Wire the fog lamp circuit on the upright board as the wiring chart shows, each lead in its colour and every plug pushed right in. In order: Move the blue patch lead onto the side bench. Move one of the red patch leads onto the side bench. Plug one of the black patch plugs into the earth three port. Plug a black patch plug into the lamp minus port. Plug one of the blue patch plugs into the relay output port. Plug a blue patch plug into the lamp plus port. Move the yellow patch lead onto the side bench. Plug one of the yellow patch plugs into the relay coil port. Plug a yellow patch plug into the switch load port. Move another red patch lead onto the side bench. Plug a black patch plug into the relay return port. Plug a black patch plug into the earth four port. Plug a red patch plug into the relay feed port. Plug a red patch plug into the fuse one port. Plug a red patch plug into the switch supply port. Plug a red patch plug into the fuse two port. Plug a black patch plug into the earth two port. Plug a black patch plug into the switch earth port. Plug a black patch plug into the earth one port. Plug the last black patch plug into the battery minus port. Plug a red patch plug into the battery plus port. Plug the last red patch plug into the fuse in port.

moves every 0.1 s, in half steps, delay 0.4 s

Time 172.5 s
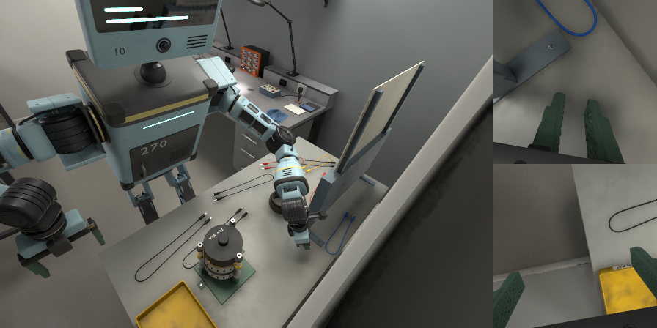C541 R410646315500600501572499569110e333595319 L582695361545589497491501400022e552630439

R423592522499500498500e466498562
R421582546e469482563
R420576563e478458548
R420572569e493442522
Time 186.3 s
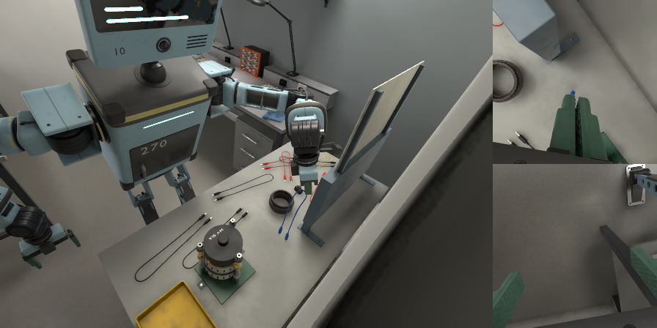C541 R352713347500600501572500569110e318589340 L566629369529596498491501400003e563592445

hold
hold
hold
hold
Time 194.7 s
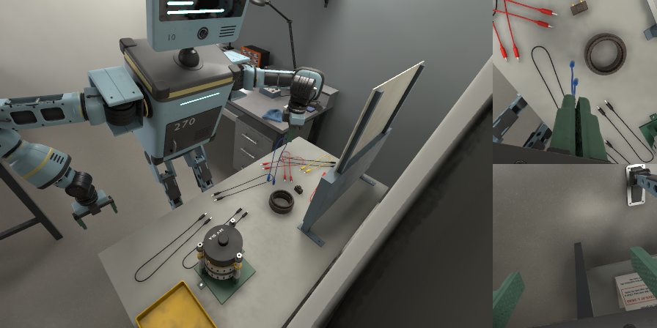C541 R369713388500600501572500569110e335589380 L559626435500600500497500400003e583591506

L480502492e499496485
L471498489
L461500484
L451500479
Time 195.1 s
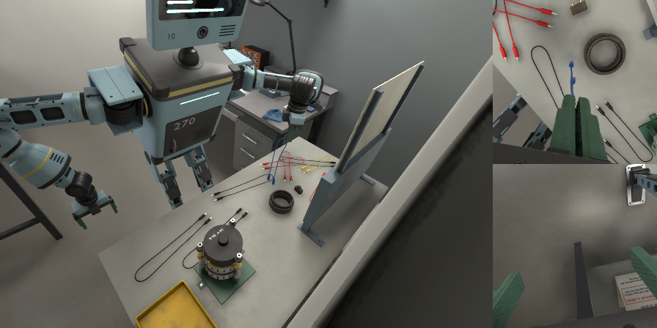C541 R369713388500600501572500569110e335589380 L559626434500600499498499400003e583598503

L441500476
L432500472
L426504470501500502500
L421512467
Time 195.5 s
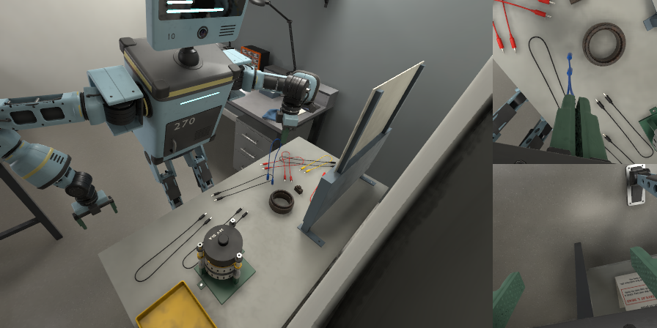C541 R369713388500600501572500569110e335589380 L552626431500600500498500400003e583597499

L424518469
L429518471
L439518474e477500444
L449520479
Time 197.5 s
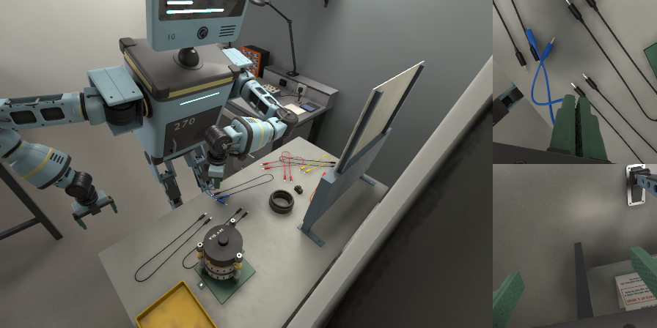C541 R369713388500600501572500569110e335589380 L490660395500600500498500400003e552613444

L466584467
L469584470
L473574475
L479560482
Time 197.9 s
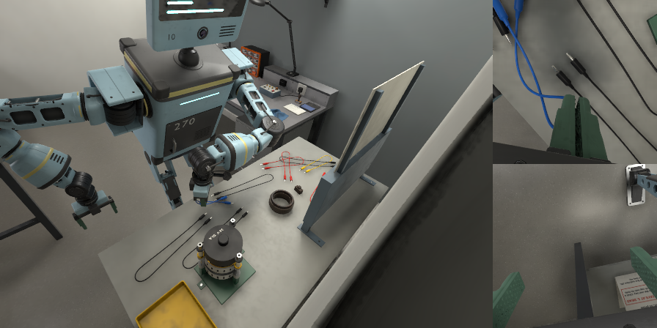C541 R369713388500600501572500569110e335589380 L479676386500600500498500400003e539618437

L487542487
L496520493
L499506498
hold
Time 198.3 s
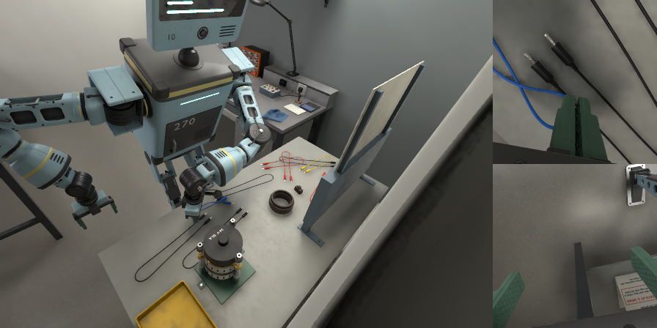C541 R369713388500600501572500569110e335589380 L472692380500600500497500400003e527626435

hold
hold
hold
hold
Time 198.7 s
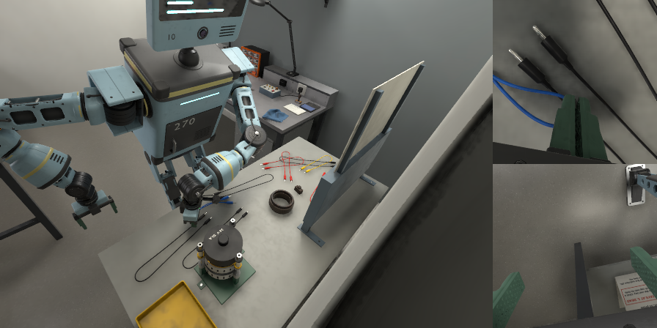C541 R369713388500600501572500569110e335589380 L471697379499600500497500400003e523629434

hold
hold
hold
hold
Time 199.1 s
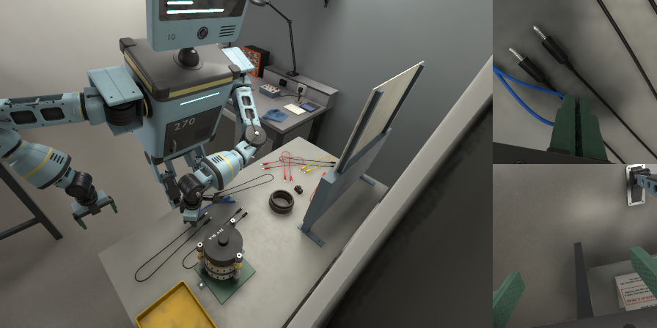C541 R369713388500600501572500569110e335589380 L471697379500600500497500400003e524629435

hold
L500500500500500500514
hold
hold
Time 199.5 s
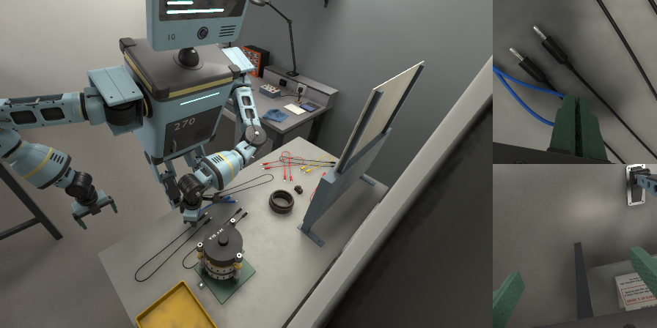C541 R369713388500600501572500569110e335589380 L471697379500600500498500400003e524629435

hold
L503494501500498500500
L520466508501490502500
L544438517499480504508
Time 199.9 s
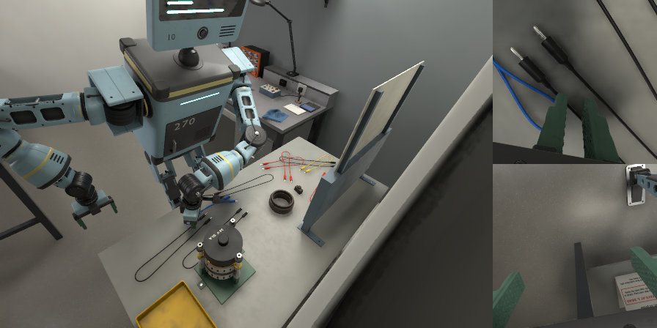C541 R369713388500600501572500569110e335589380 L471697379500600500498500400017e524629435

L577444527500466506500e589482533
L599468536499454509500e602494552
L611484541499448511500e602504571
L613488540498448511500
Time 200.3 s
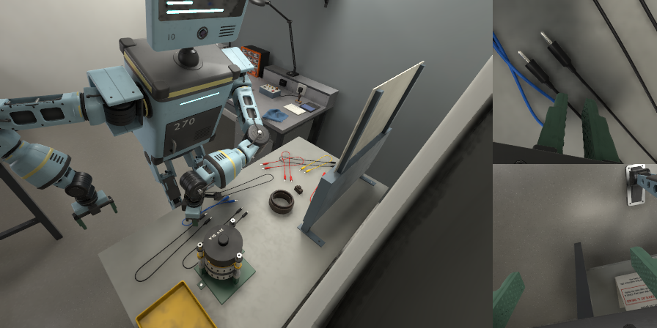C541 R369713388500600501572500569110e335589380 L474691380499600500503500400018e526628435

L613490540497448510500
L611494541497448510500
L613492540494448508500
L613492540494448508500
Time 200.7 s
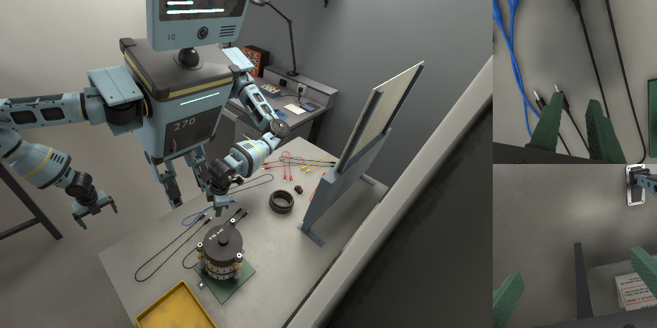C541 R369713388500600501572500569110e335589380 L496684387493600497536499407025e547626446

L611492541494448508500
L611492541492448507500e545490597
L613494540491448505500
L613496540491448505500
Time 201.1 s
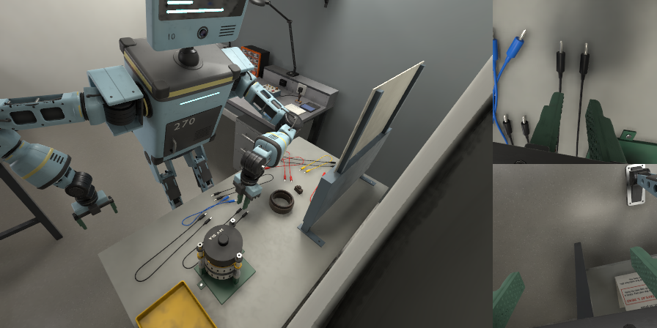C541 R369713388500600501572500569110e335589380 L520683396489599489570499428025e564628466

L611498541491448503500
L611498541490448501500
L613500540490448501500
L615500539490448501500e508484567
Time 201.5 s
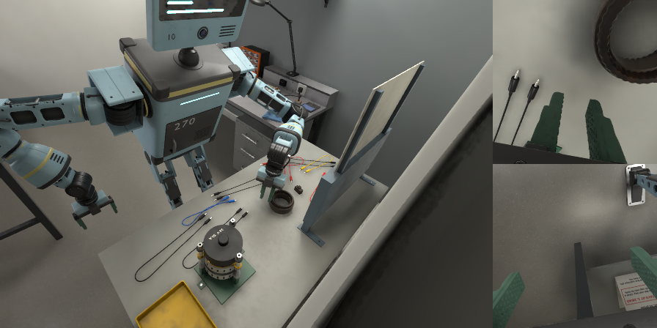C541 R369713388500600501572500569110e335589380 L544681405491597479592500461025e574627487

L617504534491450499500e505484553
L616510526491452499500
L612524513491456499500
L602536501493464498500
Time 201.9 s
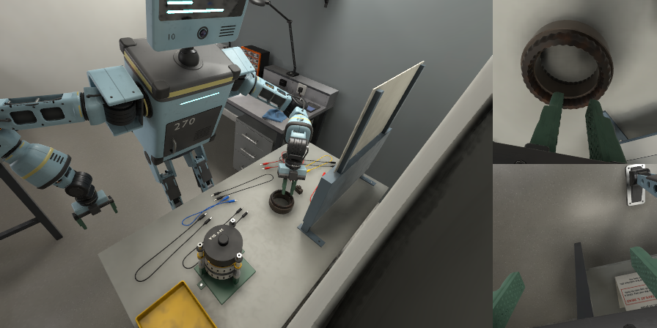C541 R369713388500600501572500569110e335589380 L569681414500595469600500500025e577625506

L573544497495476497500
L541546497497486497500
L516530497
L504510499
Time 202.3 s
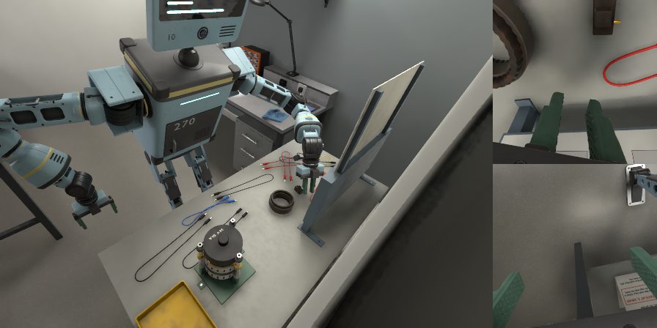C541 R369713388500600501572500569110e335589380 L593685418512593465594501534025e577624514

hold
hold
hold
L500502500
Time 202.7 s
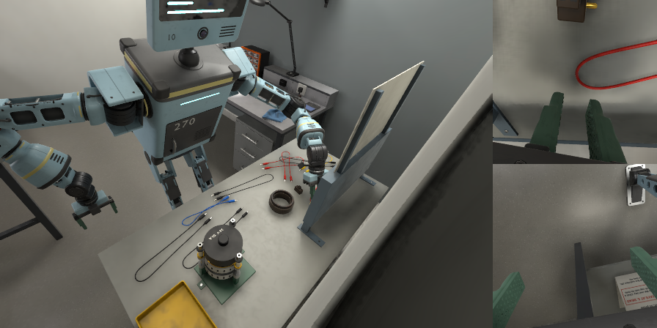C541 R369713388500600501572500569110e335589380 L602692418516592465591500542025e576627511

L499504503
L497508503
L497510503
L497510503
L497510505
L497510505
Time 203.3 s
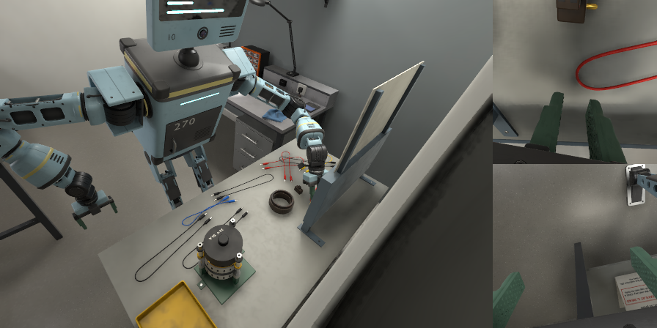C541 R369713388500600501572500569110e335589380 L601693418516592465591500542025e576627511

L497510503
L498510501
L500510500
L500510500
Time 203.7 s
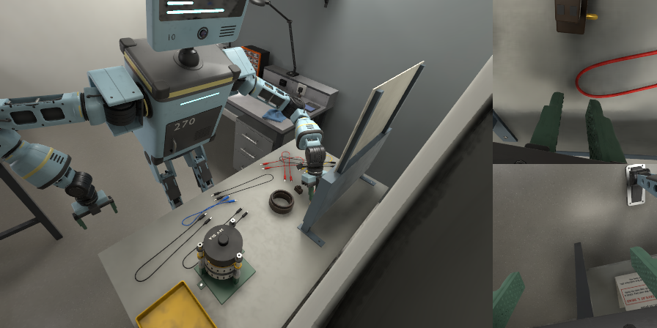C541 R369713388500600501572500569110e335589380 L601695419516592465591500542025e575628512

L500510500
L500508500
L500508500
L500510500
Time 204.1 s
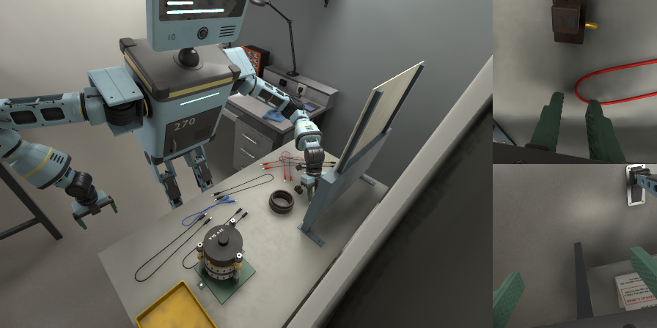C541 R369713388500600501572500569110e335589380 L600697419516592465591500542025e575629512

L500510500
L500508500
L500508500
L500510500
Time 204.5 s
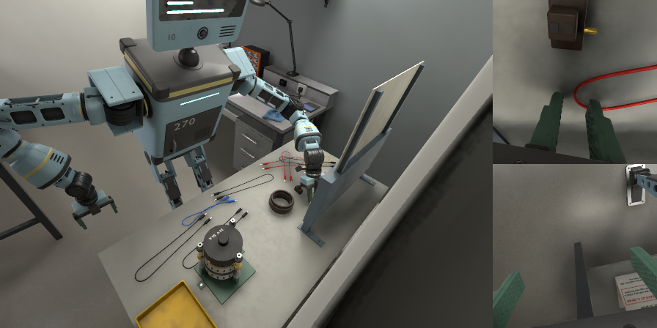C541 R369713388500600501572500569110e335589380 L600699419516592465591500542025e575630512

L500508500
L500500500
hold
hold
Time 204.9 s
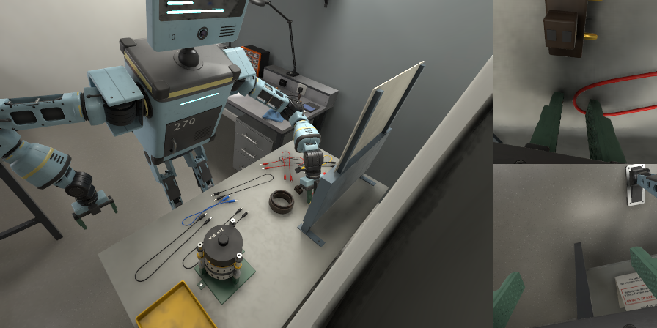C541 R369713388500600501572500569110e335589380 L600701419516592465591500542025e574631511

hold
hold
hold
L500500500500500500475
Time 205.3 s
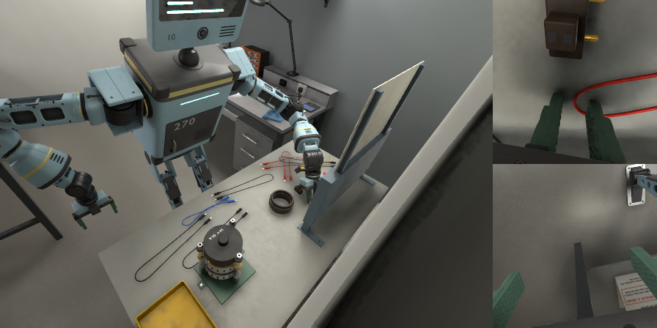C541 R369713388500600501572500569110e335589380 L600701419516592465591500542025e574631511

hold
hold
hold
hold
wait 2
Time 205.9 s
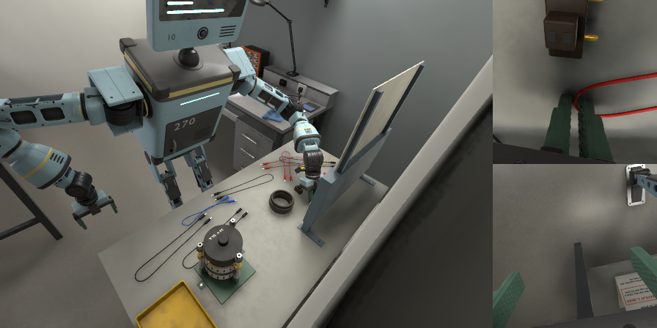C541 R369713388500600501572500569110e335589380 L600701419516592465591500542004e574631511

hold
L500490500
L499480503
L499468503
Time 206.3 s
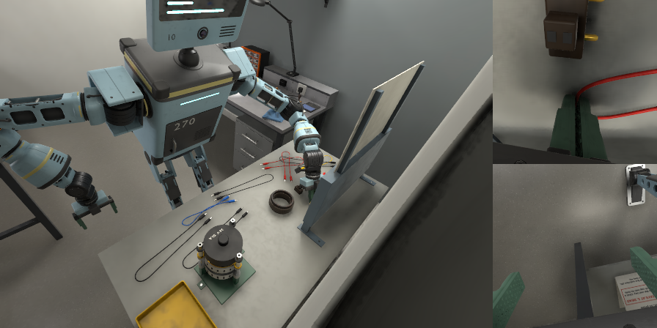C541 R369713388500600501572500569110e335589380 L600701419516592465591500542003e574631511

L496460501
L496448501
L495438504
L496428506
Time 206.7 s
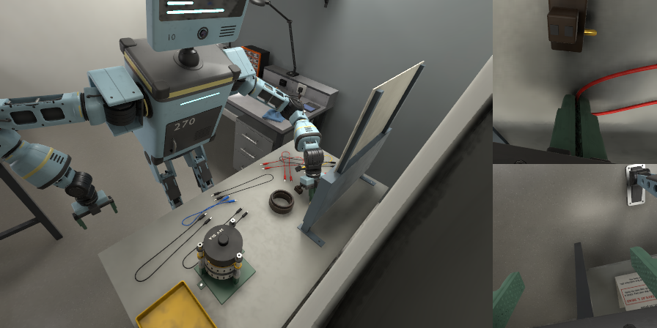C541 R369713388500600501572500569110e335589380 L600698420516592465591500542003e575630512

L496418506
L493408504
L493398504e514456510
L492394507
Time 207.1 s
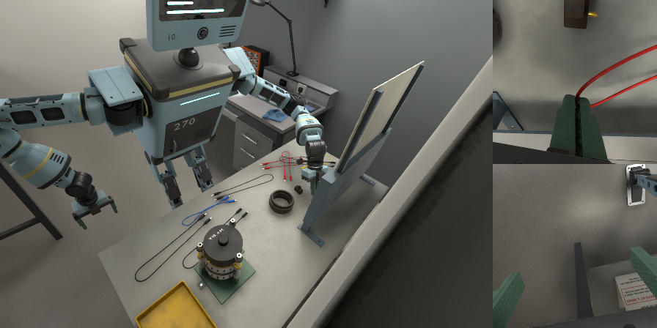C541 R369713388500600501572500569110e335589380 L599686420516592465591500542003e576626515

L492394507
L492394507
L492394507501502502500
L487400506501504502500
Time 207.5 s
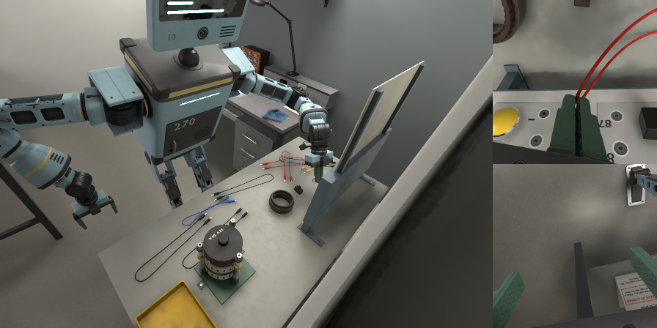C541 R369713388500600501572500569110e335589380 L598665422517592465591500542003e579618517

L484410503502508499500
L480422503502512499500
L475430502503514501500e505468490
L471442501503518503500
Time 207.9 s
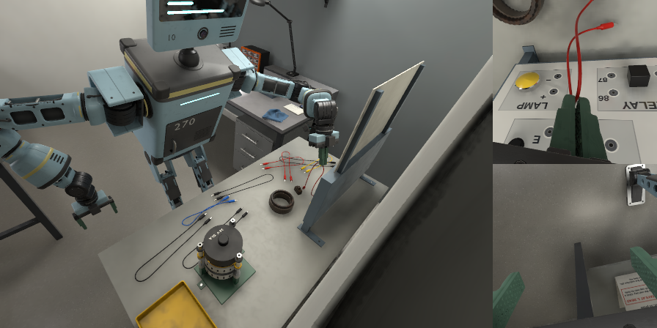C541 R369713388500600501572500569110e335589380 L596642423516592465591500541003e581610518

L468452498503522501500
L465464497504526501500
L461472496504528501500
L456484494506532500500
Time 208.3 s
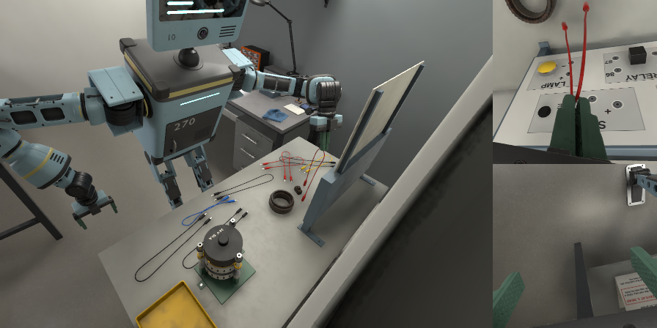C541 R369713388500600501572500569110e335589380 L592626424513593465594500533003e582604516

L453494491506536500500
L454498490506536500500
L456500489506536500500
L456500489506536500500
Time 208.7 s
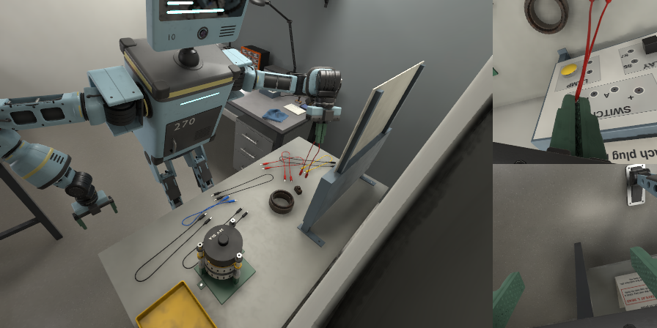C541 R369713388500600501572500569110e335589380 L584618423505594466599500513003e583600512

L456500488506536500500
L456500488506536498500
L458502487506536498500
L458500487506536498500
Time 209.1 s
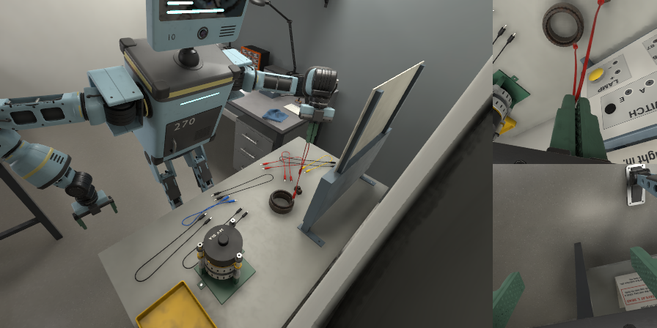C541 R369713388500600501572500569110e335589380 L574618421496595471599500486003e583600507

L459500486506536498500e497488465
L461500484505536496500e499474471
L462500481505536496500e496474470
L464500481505536496500e494484462
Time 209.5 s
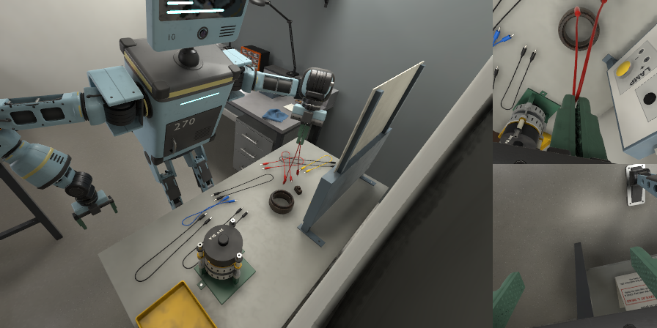C541 R369713388500600501572500569110e335589380 L564618418490597477591500459003e583600500

L466498480504538494500e492480463
L465502478504536494500e492476465
L466498475503536495500e491478461
L469502477503536495500e488484460
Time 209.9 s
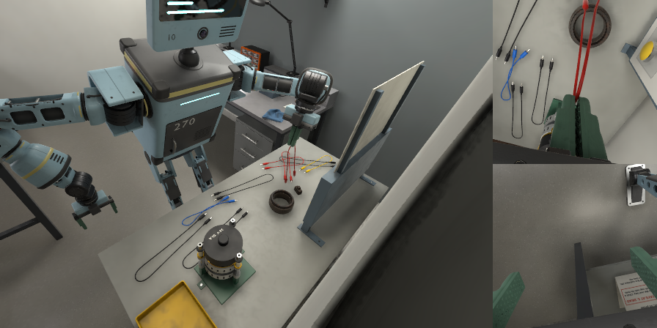C541 R369712388500600501572500569110e335589380 L556618415487598484577500436003e582596493

L471498476503536495500e488474464
L472498474502536493500e485472463
L472502474502536493500e483488457
L471500472502536493500e481484458
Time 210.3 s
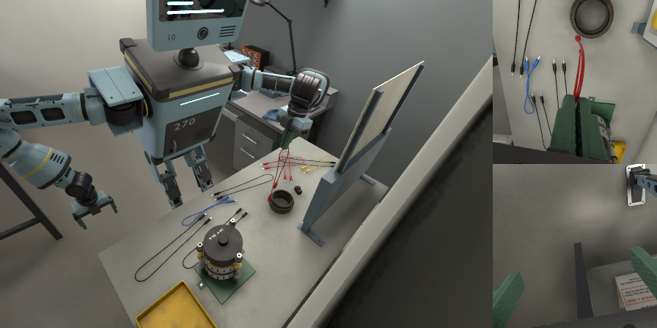C541 R369713388500600501572500569110e335589380 L548618410487599491556500417003e580592484

L475502468503536495500e478470461
L480498465500536494500e476470460
L485498461500536494500
L489502455500536494500
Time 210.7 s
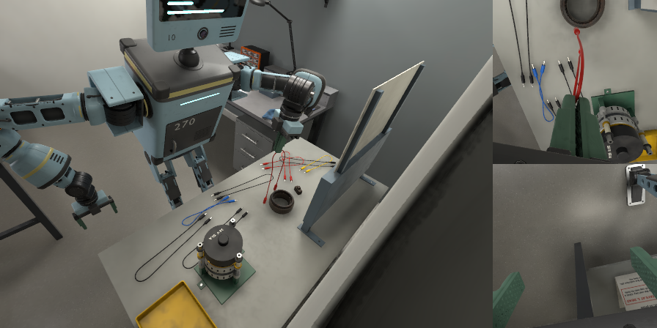C541 R369713388500600501572500569110e335589380 L542618404489599496531500405003e577587475

L496500451497534492500
L505506446497532492500
L510514444498530494500
L514524447498526494500
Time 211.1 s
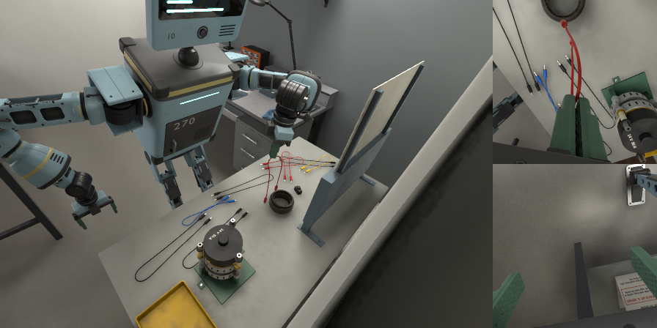C541 R369713388500600501572500569110e335589380 L538618396493600500504501400003e572582466

L516532448498522494500
L518534454499518496500
L519534458497514497500
L519536464497512497500
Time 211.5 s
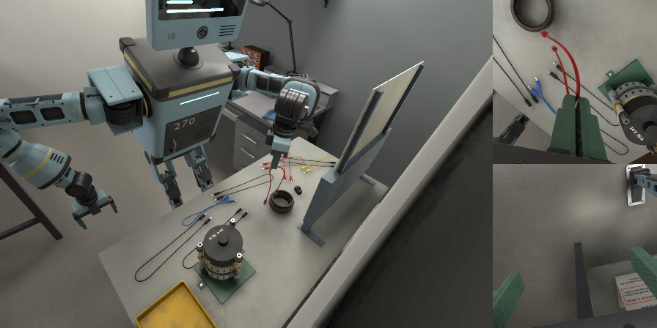C541 R369713388500600501572500569110e335589380 L539620384497600501480500402003e565582456

L516536471499508498500
L512536479499504498500
L507538489e499512496
L501546510
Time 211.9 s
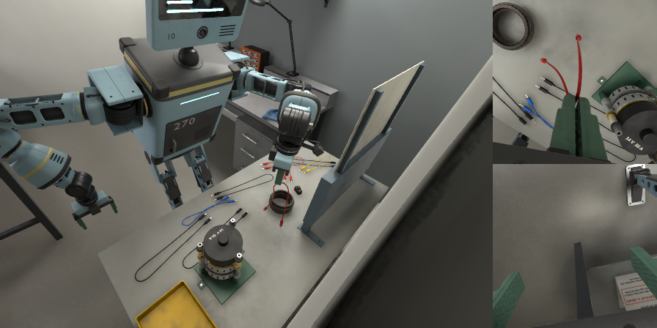C541 R369713388500600501572500569110e335589380 L543627375499600500467500406003e560585450

L496554531
L489560548
L485564562501502502500
L482558572
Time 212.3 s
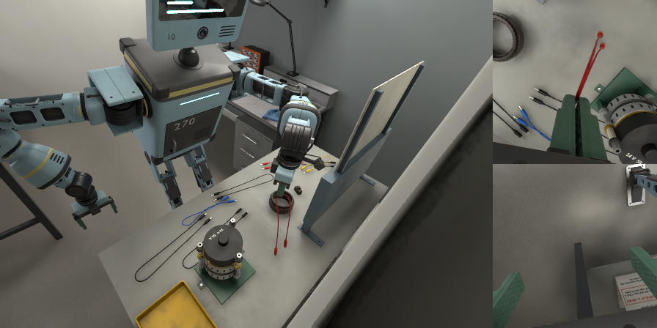C541 R369713388500600501572500569110e335589380 L545636371501600500464500407003e558589447

L481550580e539526559
L480546583e535520560
L482548584e531534559
L483554580e525544555
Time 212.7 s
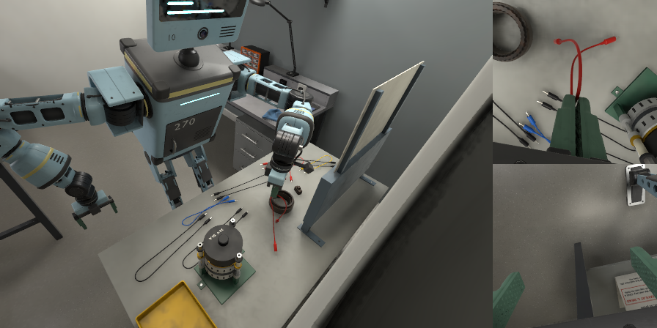C541 R369713388500600501572500569110e335589380 L542649383500600500464500407003e565596455

L483562573
L484566566
L486574564
L488578557
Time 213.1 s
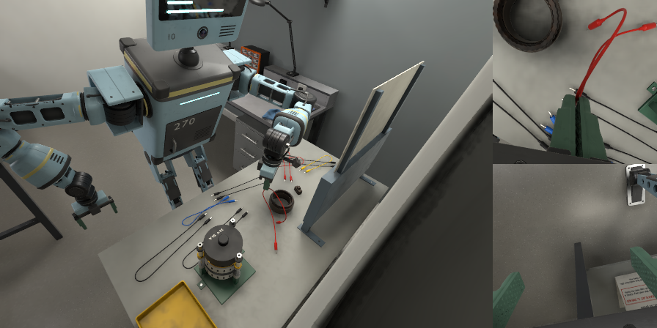C541 R369713388500600501572500569110e335589380 L538660401500600499464499407003e573603468

L489582550
L491582543
L491578537
L493562528e495524516
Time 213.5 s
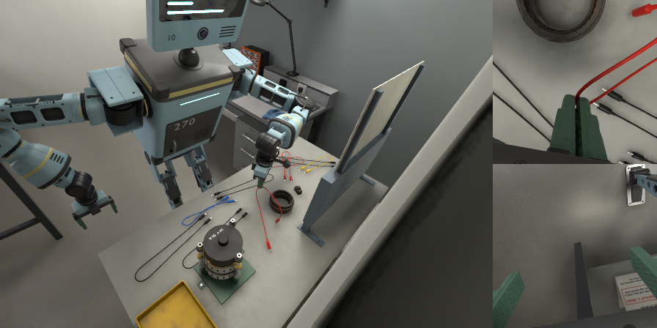C541 R369713388500600501572500569110e335589380 L535675415500600499464500407003e577612479

L494546521
L498524511
L499510504
hold
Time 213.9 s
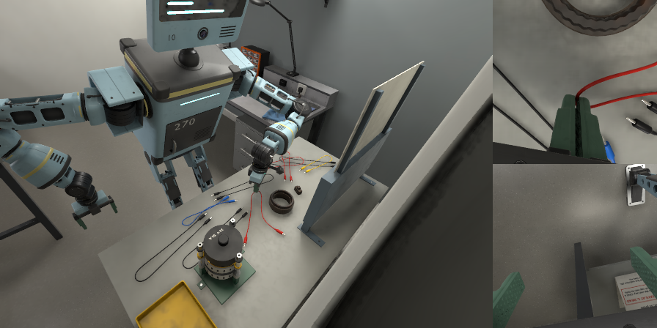C541 R369713388500600501572500569110e335589380 L533692424500600500464500407003e576621486

hold
hold
hold
hold
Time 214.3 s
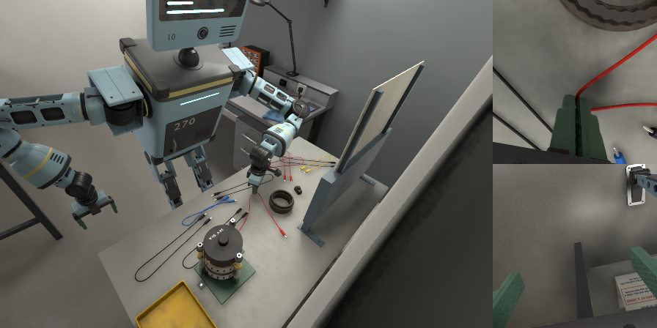C541 R369713388500600501572500569110e335589380 L532696426500600499464499407003e576623488

hold
hold
L500500500502500499515
hold
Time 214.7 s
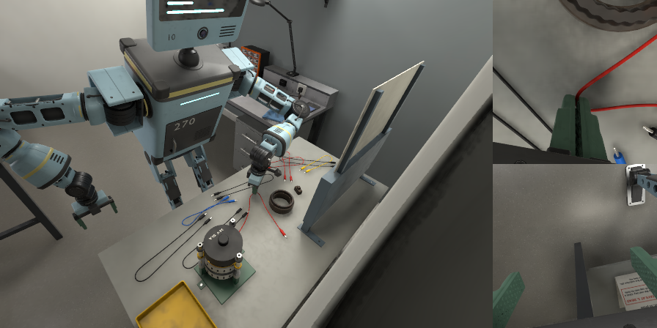C541 R369713388500600501572500569110e335589380 L532696426500600499464499407003e576623488

hold
hold
L498492501501498502500
L487462498502492506500
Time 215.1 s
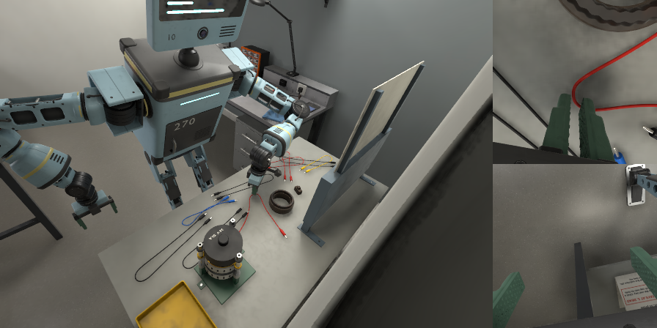C541 R369713388500600501572500569110e335589380 L532696426500600500464500407017e576623488

L476438498503484509504
L461452496503476514500
L452478495504472518500
L448494496505470521500
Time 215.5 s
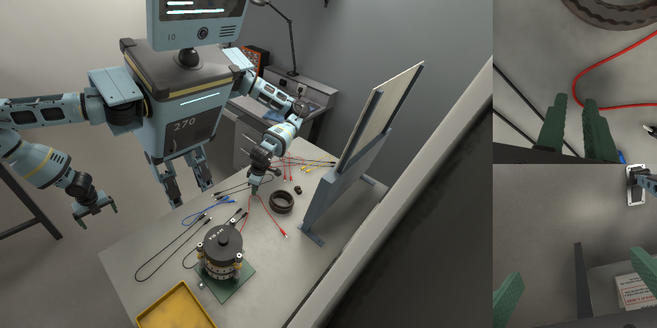C541 R369713388500600501572500569110e335589380 L532695426499600501465501406018e576623487

L448500496503468522500
L447500495503468520500
L447500495501470521500
L450500496499470522500
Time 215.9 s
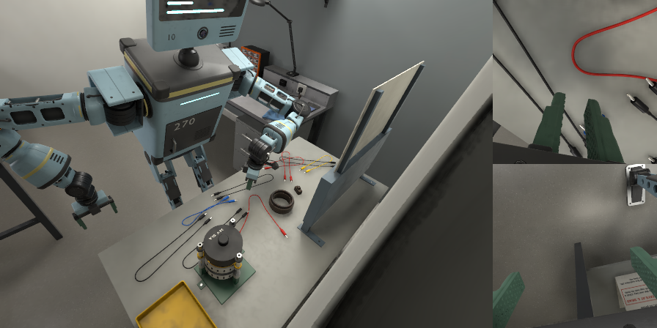C541 R369713388500600501572500569110e335589380 L523686425488599502482500402022e576622486

L450500496499468522500
L448500496496468520500
L448500496494470521500
L450500496494470521500
